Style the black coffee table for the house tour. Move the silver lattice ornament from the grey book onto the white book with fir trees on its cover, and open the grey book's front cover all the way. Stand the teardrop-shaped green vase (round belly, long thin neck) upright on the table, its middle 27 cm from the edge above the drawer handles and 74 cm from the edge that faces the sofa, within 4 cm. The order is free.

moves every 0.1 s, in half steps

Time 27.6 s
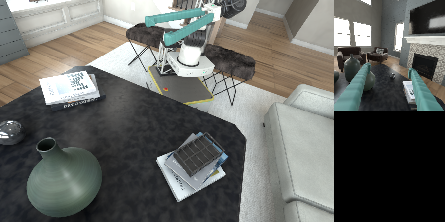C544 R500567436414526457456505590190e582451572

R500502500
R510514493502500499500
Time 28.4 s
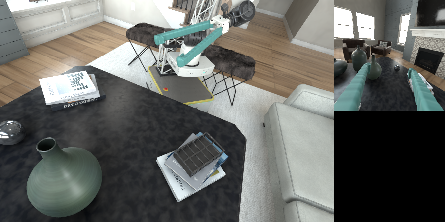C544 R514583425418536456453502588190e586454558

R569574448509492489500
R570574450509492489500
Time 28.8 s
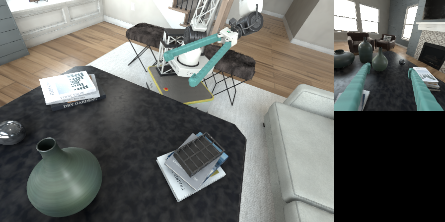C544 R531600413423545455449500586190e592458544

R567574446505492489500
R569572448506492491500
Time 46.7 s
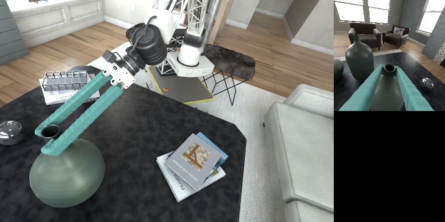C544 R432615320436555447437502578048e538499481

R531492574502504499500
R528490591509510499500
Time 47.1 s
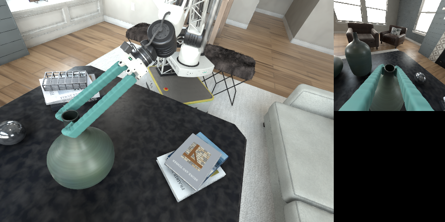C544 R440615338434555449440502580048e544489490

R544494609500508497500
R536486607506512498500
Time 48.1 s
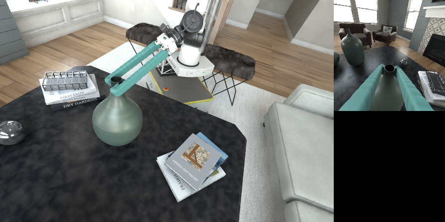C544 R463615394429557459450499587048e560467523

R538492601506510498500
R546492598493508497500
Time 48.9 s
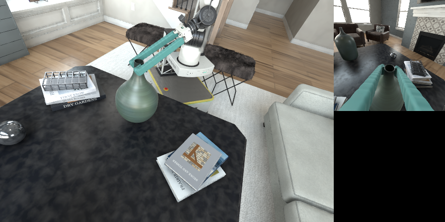C544 R481615434426555462457503590048e572456550

R527504575509510499500
R527510555
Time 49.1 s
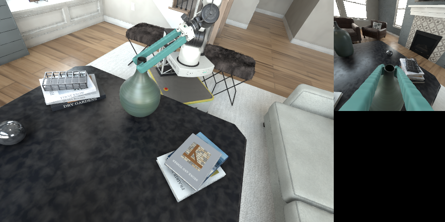C544 R484616444424557467460500592048e574455553

R523518545494504499500
R515530534
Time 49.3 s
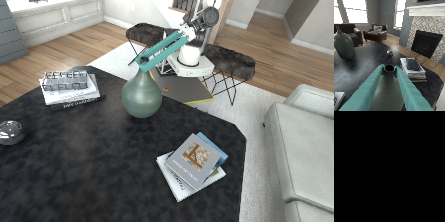C544 R487619449424556467460501592048e575455555

R503530515
R502522496
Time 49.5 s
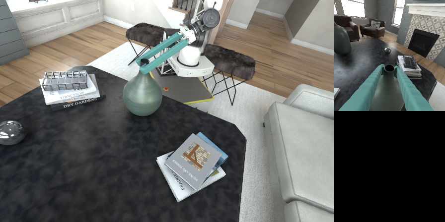C544 R487622450424558471462496592048e575455552

R502512496
R500508503
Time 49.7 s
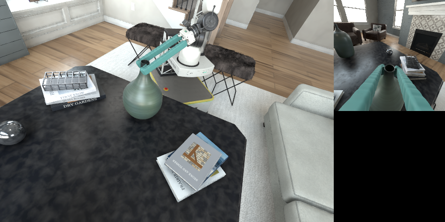C544 R487623450424556466461503592048e574456550

hold
hold
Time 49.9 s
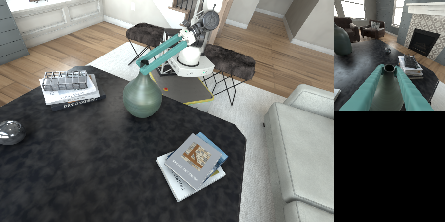C544 R487623450424558470462499593048e575456549

hold
R498506497497500500528
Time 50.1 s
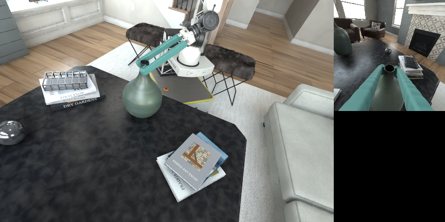C544 R487623450424557469462499592048e574456549

hold
hold
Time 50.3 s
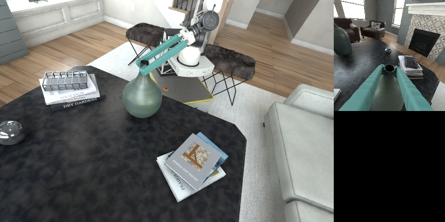C544 R487623450424557469462499592048e574456549

hold
R500504500
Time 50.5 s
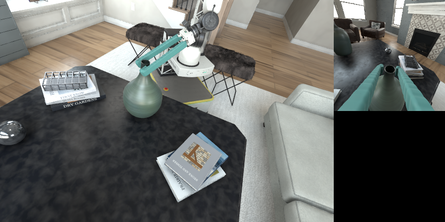C544 R487624450424557469462500593065e574456549

hold
R500502500
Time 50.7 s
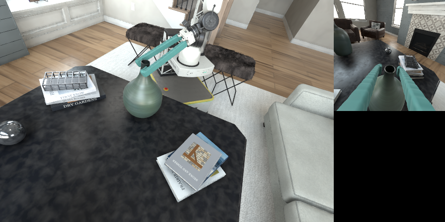C544 R487624450424557469462500593076e574456549

hold
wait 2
R519488506500500500524
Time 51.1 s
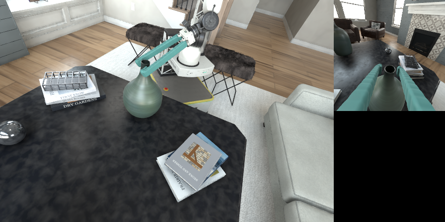C544 R487624450424557469462500593076e574456549

R539474514
R562464522
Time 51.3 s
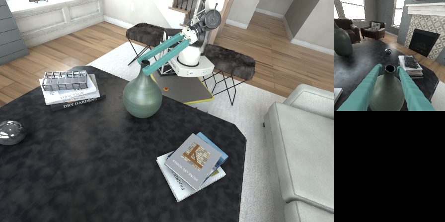C544 R489622451424557469462500593076e576455553

R576466519500498500500
R587480504497496500500
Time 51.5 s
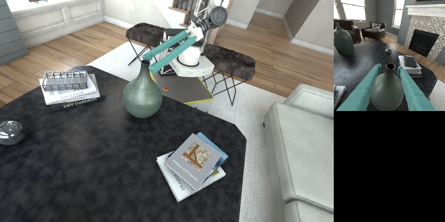C544 R499617453424557468462500592089e579454560

R590502482495492496500
R579530453494490495500
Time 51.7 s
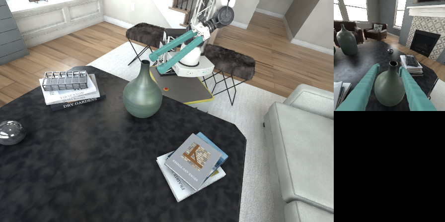C544 R508616452425556465459502591100e582453561

R564552434491488494460
R554568424491488491460
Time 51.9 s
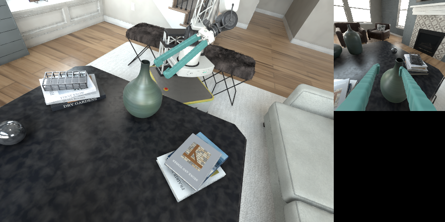C544 R514619447427556462457505590100e584455554

R549570425491486491460
R547570424491486491500
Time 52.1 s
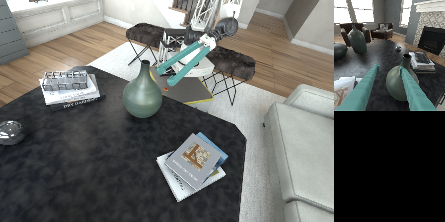C544 R521628437430557456453509588100e586458544

R545570423491484491500
R547566422489484491460
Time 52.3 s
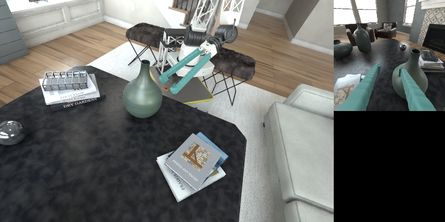C544 R524633431433557453450512586091e588461534

R546564420489482491460
R548564419490482493461
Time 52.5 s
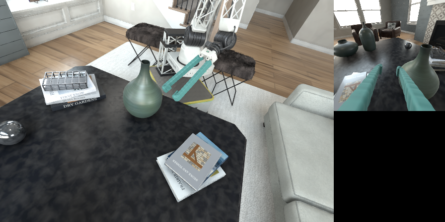C544 R531642421438557446445517582069e590465525

R546564420490484493500
R546566420489484491500
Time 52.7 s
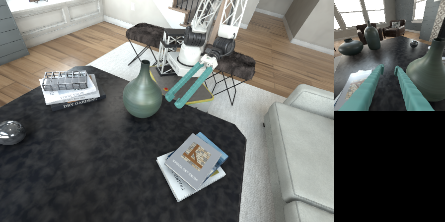C544 R536648413442556441441521578051e591470515

R545566423487482492500
R545566423487482492500
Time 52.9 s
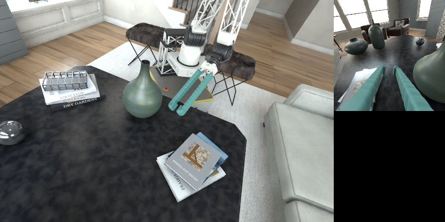C544 R540655405447555436438526574039e592475505

R544566421487482492500
R542566425487482492500
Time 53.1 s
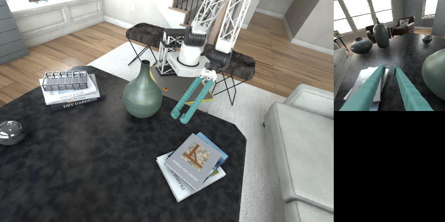C544 R545661396451554431435530569039e593482495

R538568433487482492500
R529566445490484493500
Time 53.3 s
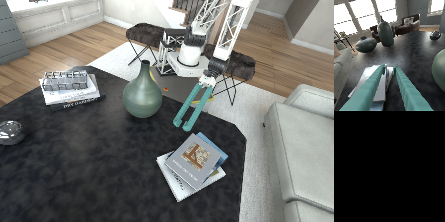C544 R550668389457552426432534564039e593489485

R518564457493488493500
R507556473495492496500
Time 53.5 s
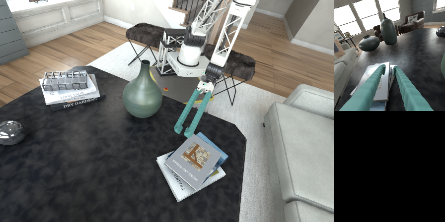C544 R551673385460551424430537561039e592496477

R500546483
R499526491
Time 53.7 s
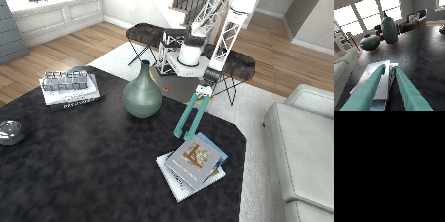C544 R552680382462550422429539559039e591501471

hold
hold
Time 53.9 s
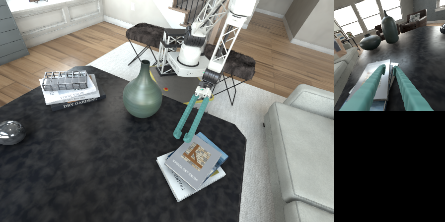C544 R552681382462550422429539559039e591503470

hold
R508518494
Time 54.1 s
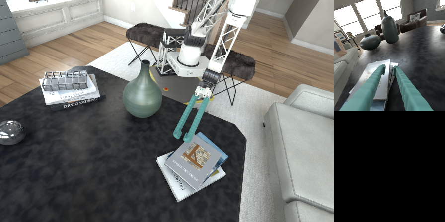C544 R552681382462550422429539559039e591502470

R515534487
R517538483
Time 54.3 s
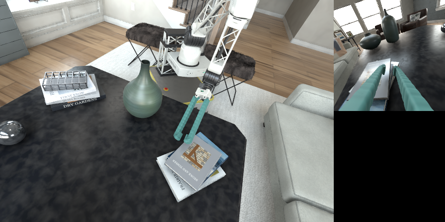C544 R553683381463550422429539559039e593506468

R515526487
R515516487
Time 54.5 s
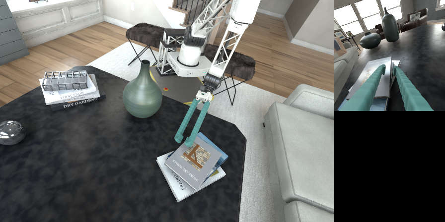C544 R555687379462550422429539559039e594508465

R516510488
R515504489
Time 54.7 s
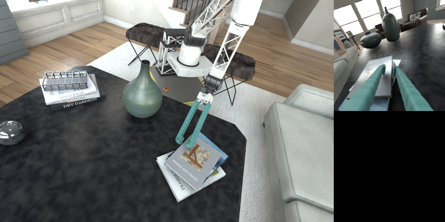C544 R557688378462550422429539559039e596510464

R511502492
R505498494
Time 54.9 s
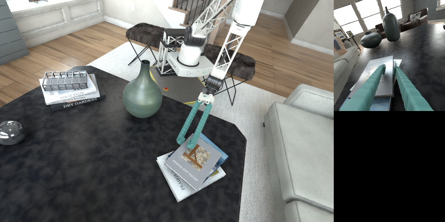C544 R558688377462550422429539559039e597510464

R502496496499500498500
R500488497495500494500
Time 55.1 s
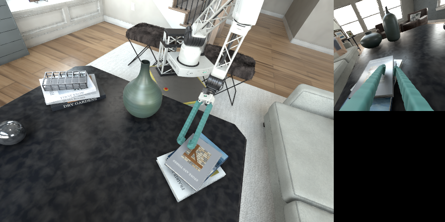C544 R558688377462550422429539559039e597509465

R502480499493500490500
R500468500487498485500
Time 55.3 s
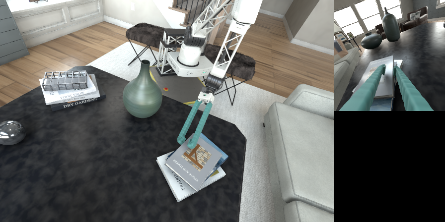C544 R558685376464549421431543558039e596508466

R502460499483498480500
R502450496482500478500
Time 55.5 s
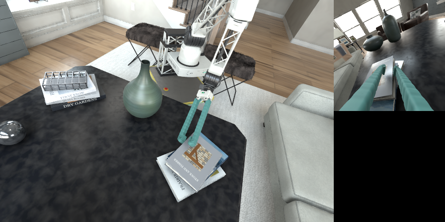C544 R558681377468547418434551555039e592506467

R505438494480500480500
R513434491484500482500
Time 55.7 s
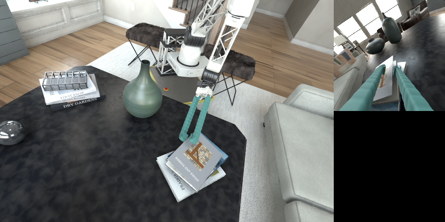C544 R559674376471544415438559551039e589503470

R518430484487500485500
R526424478490500490500
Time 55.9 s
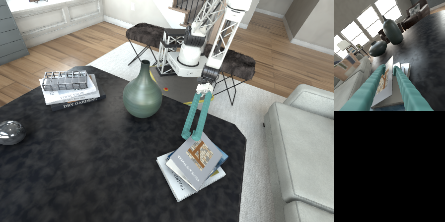C544 R561667374474541413442565548039e588498475

R535426470
R546426462501500502500
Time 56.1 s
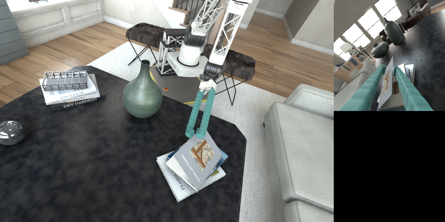C544 R564659371475540412443567547039e590492482

R557434452506500508500
R566448445513500518500
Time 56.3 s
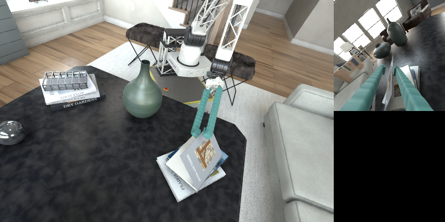C544 R568653368474541413442566548039e594486490

R573464440519500523500
R574480439520500525500
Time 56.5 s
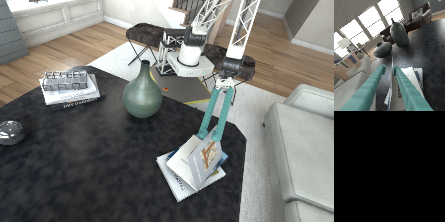C544 R578647360469545416437556553039e601483495

R573492440523498525500
R566504445524498527500
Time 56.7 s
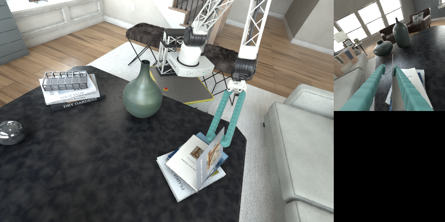C544 R585646354464548420432545558039e607484495

R561506448522498526500
R560512450522498526500
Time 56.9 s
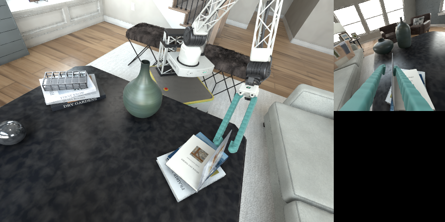C544 R592646348459551425428533561039e613486494

R560514450523498528500
R561520448524496530500
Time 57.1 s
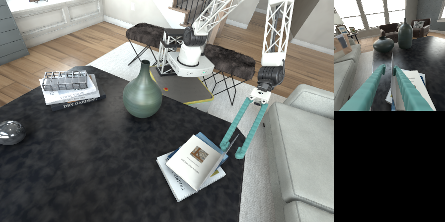C544 R599647343454554429425520564039e620491490

R561528448524496530500
R560536450524498530500
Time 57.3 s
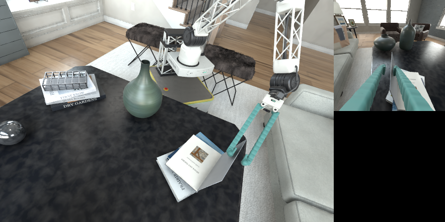C544 R605650337448555434424505564039e627498484

R557542452522498531500
R553548454523498532500
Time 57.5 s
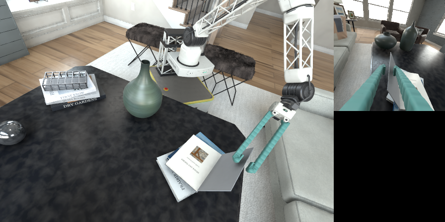C544 R610653333444555439424494565039e634507478

R550552459523498532500
R543558464522498531500
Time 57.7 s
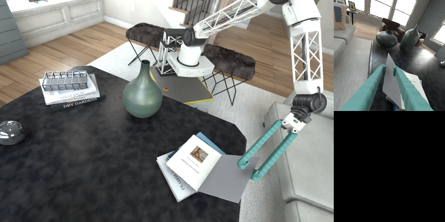C544 R617659328436554445426476563039e642519470

R538560468521496529500
R533564471521496529500
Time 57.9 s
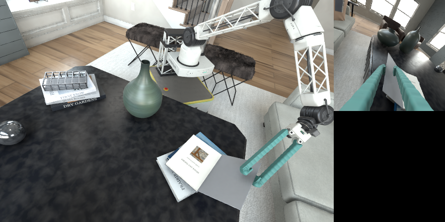C544 R621665324431552450429462560039e649531464

R527566476521496532500
R523568481522496534500
